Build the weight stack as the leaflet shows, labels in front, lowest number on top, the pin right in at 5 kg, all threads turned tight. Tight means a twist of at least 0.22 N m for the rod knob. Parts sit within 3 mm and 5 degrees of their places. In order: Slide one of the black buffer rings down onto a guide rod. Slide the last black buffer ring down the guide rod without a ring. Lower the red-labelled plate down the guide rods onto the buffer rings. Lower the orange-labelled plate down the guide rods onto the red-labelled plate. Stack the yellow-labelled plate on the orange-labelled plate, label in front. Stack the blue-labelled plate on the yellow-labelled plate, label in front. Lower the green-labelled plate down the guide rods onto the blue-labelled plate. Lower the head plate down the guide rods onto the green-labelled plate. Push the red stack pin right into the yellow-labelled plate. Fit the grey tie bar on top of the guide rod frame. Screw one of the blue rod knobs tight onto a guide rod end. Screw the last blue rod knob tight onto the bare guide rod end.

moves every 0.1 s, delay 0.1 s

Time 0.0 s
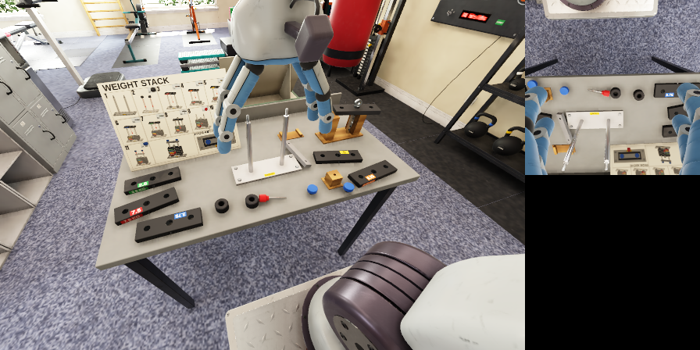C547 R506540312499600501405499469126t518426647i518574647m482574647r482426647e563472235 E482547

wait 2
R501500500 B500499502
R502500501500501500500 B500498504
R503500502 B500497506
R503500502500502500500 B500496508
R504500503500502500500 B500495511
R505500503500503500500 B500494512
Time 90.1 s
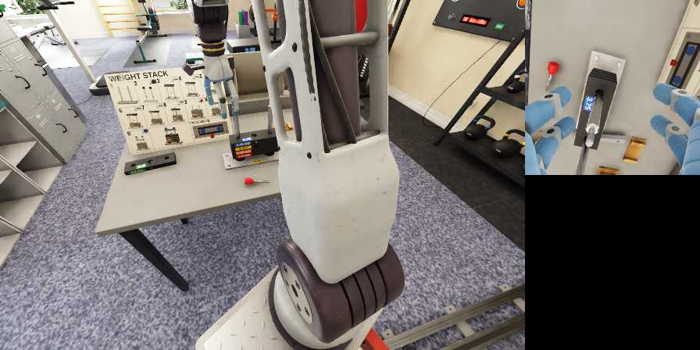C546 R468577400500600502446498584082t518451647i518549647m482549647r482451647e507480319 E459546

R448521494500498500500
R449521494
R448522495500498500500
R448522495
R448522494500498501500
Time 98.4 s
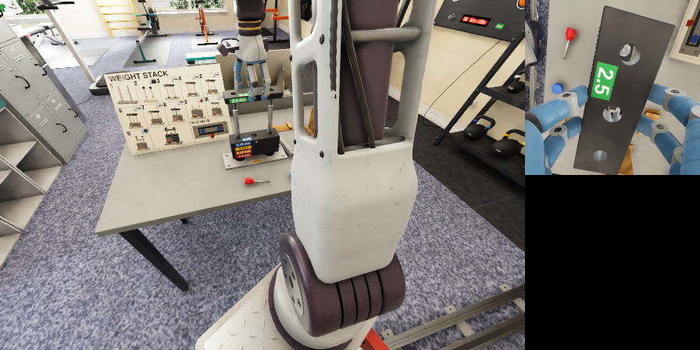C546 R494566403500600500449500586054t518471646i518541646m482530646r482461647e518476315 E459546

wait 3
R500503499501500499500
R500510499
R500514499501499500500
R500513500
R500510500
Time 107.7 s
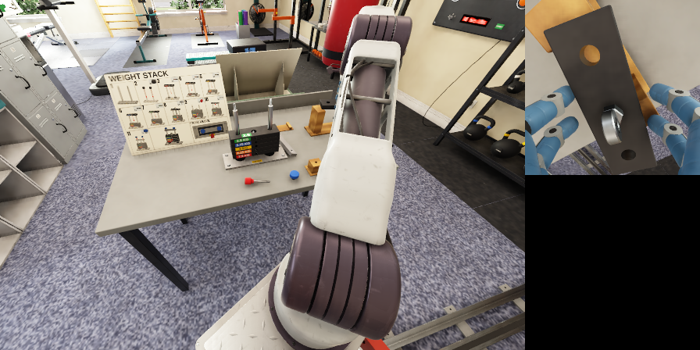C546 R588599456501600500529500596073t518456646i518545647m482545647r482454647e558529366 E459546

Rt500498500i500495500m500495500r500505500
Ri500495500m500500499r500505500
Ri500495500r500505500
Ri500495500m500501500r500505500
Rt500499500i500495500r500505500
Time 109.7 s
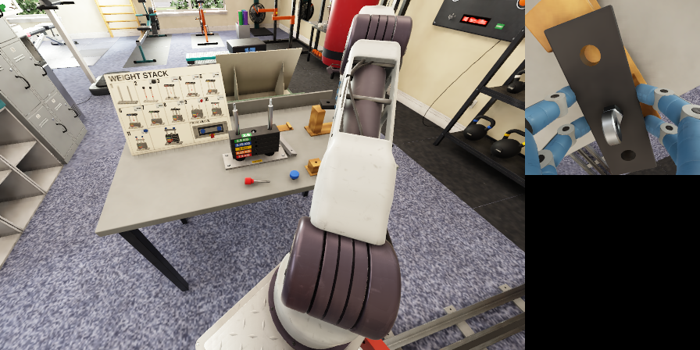C546 R588599455500600500529500596054t518459646i518529646m482540646r482470646e558528366 E459546

R490467481501499500500
R482461467501498500500
R477463457500497500500
R475466454500497500500
R475471453500497501500
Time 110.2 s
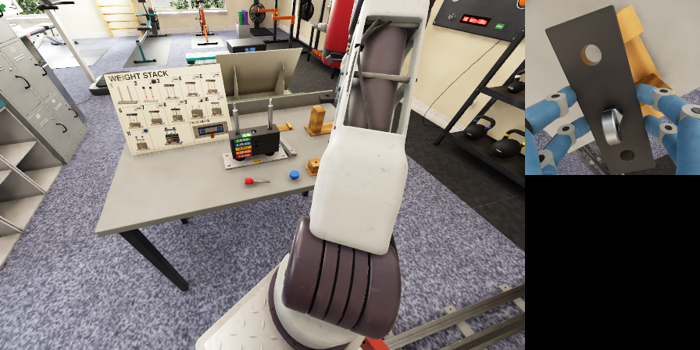C546 R581585441501600500526500597054t518459646i518529646m482540646r482470646e553508354 E459546

R475470453500497501500
R475469454500497500500
R473468455499497500500
R470468458499497500500
R467468461499497500500
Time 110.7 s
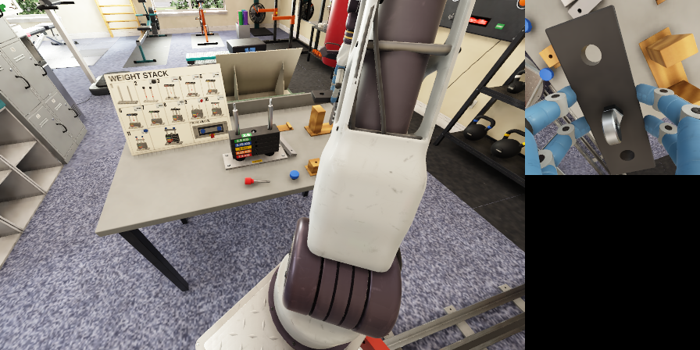C546 R567572417500600501521499598054t518459646i518529646m482540646r482470646e544485331 E459546

R462467466500497500500
R459466472500497500500
R454466480499496500500
R452467486499496501500
R449469494499497501500
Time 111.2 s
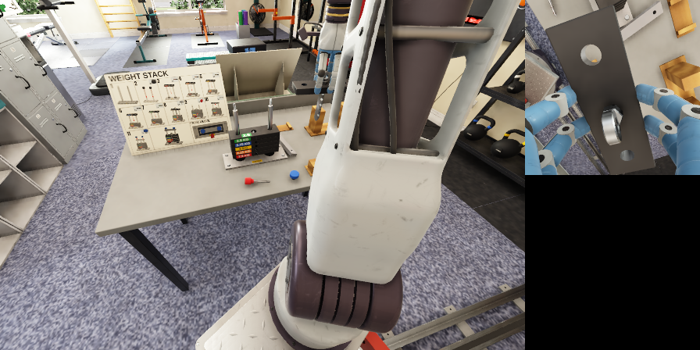C546 R546558402501600500515499599054t518459646i518529646m482540646r482470646e534474311 E459546

R449469498500497500500
R447470503500497500500
R447469504500497500500
R446472506500497500500
R446476505500497501500
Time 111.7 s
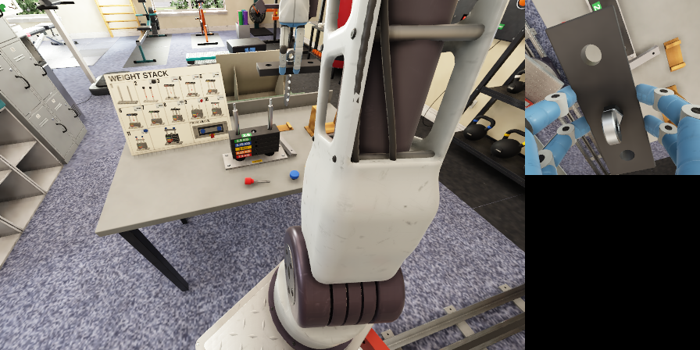C546 R519544402501600500509500600054t518459646i518529646m482540646r482470646e526473307 E459546

R447486504500496501500
R451499504500496500500
R465519503500496500500
R482536502500496501500
R494543500500497501500
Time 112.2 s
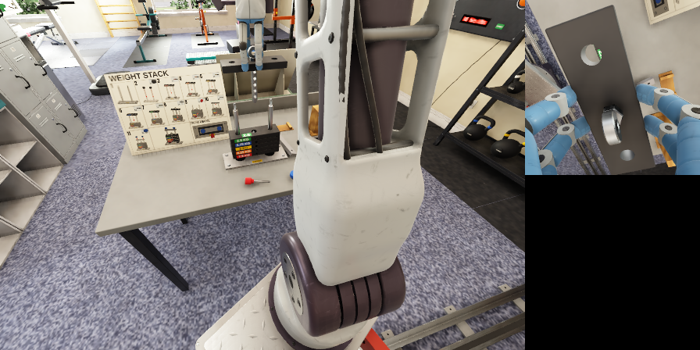C546 R495546403501600500502500600054t518459646i518529646m482540646r482470646e519475311 E459546

R499540500500498500500
R501531499
R501522500500499500500
R501509499
hold
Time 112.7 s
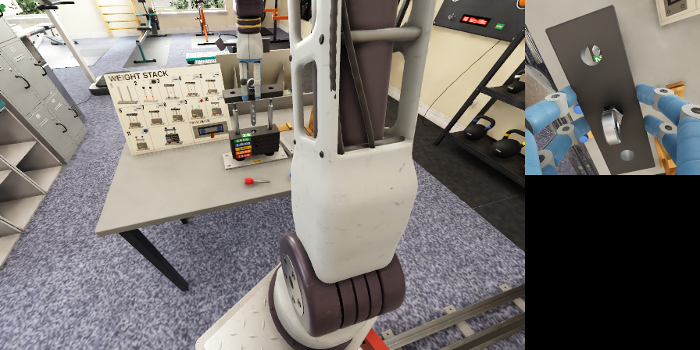C546 R494565403500600500499500600054t518459646i518529646m482540646r482470646e518476315 E459546

hold
R500494500
hold
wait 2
R500494500
hold
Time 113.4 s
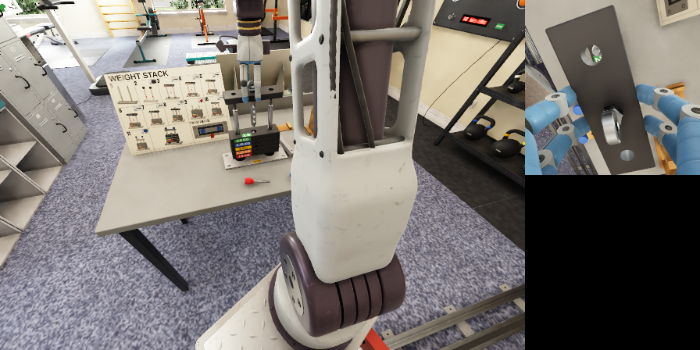C546 R494566403500600500499500600054t518459646i518529646m482540646r482470646e518476315 E459546

hold
hold
R500503499
R500509499499501499500
R500513500
R500512500
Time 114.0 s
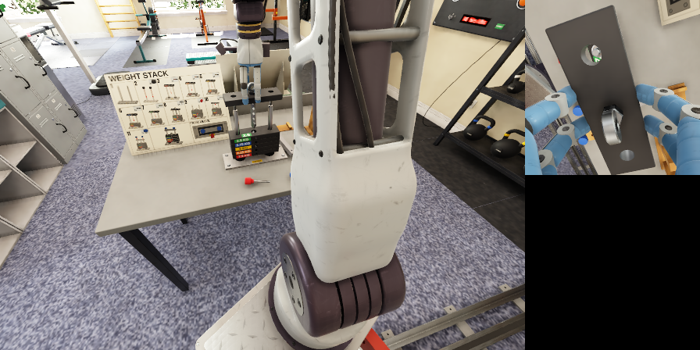C546 R494568403501600500500500600054t518459646i518529646m482540646r482470646e517477316 E459546

R500510499
R500506499
R500504499
R500506500
R500513500
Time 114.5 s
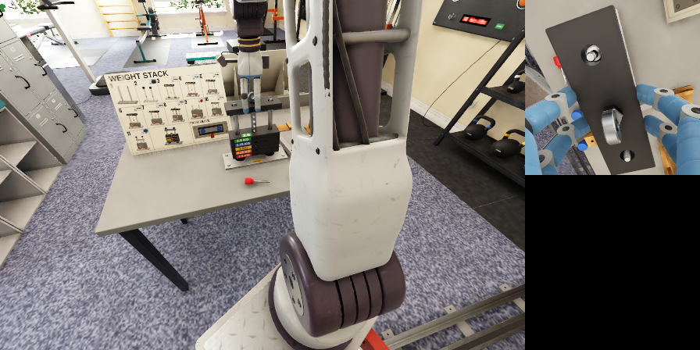C546 R494575403501600499500501600054t518459646i518529646m482540646r482470646e517478319 E459546

R500521500
R500529499
R500532499
R500526499
R500517500
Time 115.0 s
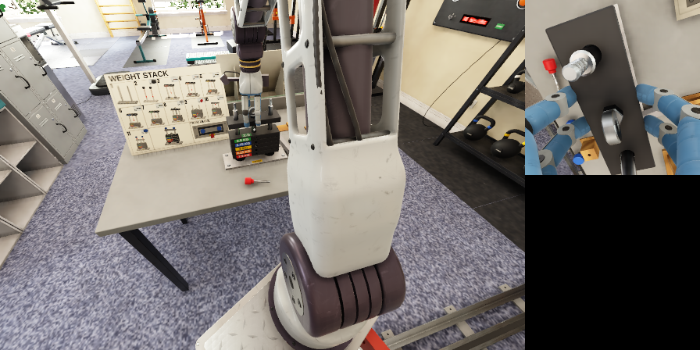C546 R494589403501600499500501600054t518459646i518529646m482540646r482470646e515480324 E459546

R500509500
R500506500
R500501500
hold
hold
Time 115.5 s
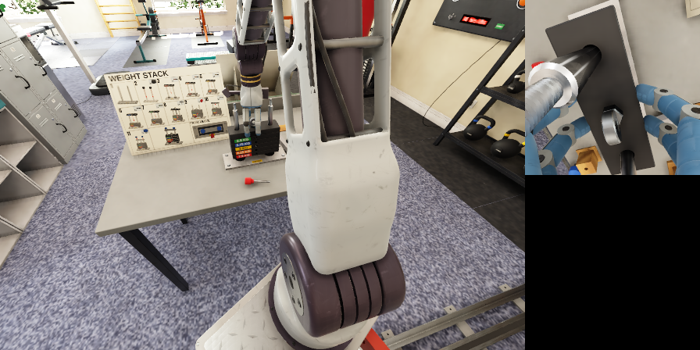C546 R494597403501600499500501600054t518459646i518529646m482539646r482470646e514483327 E459546

R500500499t500516498i500476493m500476496r500524493
Rt500499500i500499500m500499500r500501500
Ri500501500m500501500r500499500
hold
Rt500500499
Rt500499500i500500499m500499500r500499500
Rt500495500i500504500m500504500r500495500
Rt500492501i500513500m500508500r500487500
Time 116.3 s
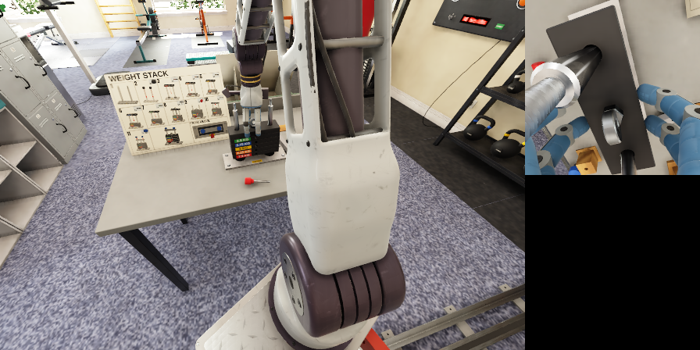C546 R494597403501600499500501600060t518456646i518532646m482542646r482467646e514482327 E459546

Rt500494500i500516500m500509500r500486500
Rt500498500i500511500m500504500r500490500
Rt500502500m500499500r500496500
Rm500497500
Rt500502500
hold
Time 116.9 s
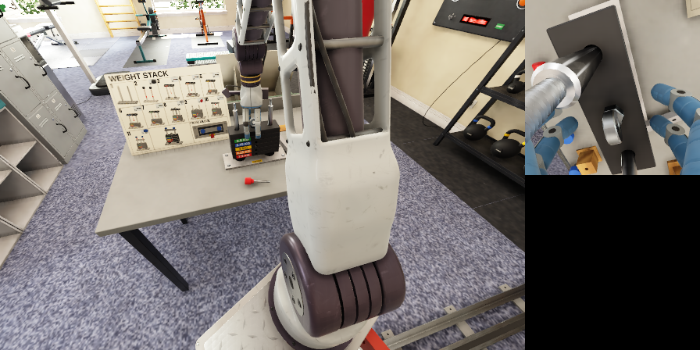C546 R494597403501600499500501600079t518452646i518547646m482548646r482453647e514482327 E459546

Rt500501500
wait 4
R500501501
hold
hold
hold
R500486500
R500471500
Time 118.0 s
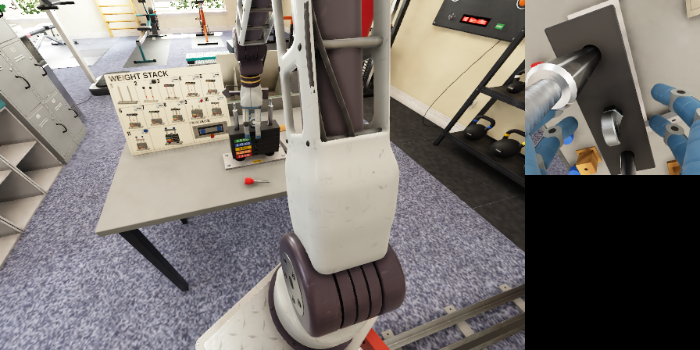C546 R494597404501600499500501600078t518453646i518547646m482548646r482453647e514483327 E459546

R500456500
R500451500
R500447499
R499452496t500501500i500498500m500498500r500502500
R496467484t500505500i500494500m500494500r500505500
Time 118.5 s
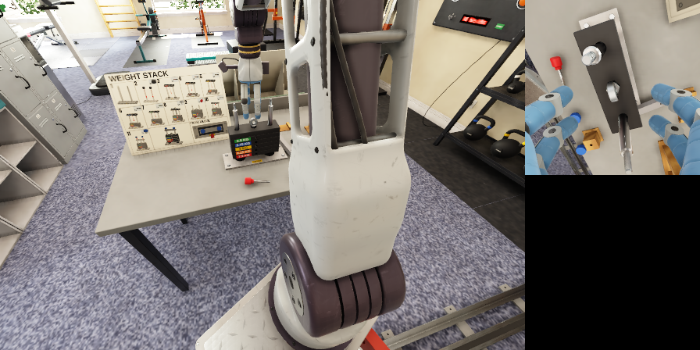C546 R494576403501600500500500600078t518453646i518547646m482548646r482453647e516478319 E459546

R492483470500499500500t500508500i500491500m500491500r500508500
R489495456500498500500t500510500i500489500m500489500r500510500
R487502448500498500500t500511500i500488500m500489500r500511500
R486511447500498500500t500511500i500489500m500489500r500512500
R487520450500497501500t500504499i500494499m500493499r500507499
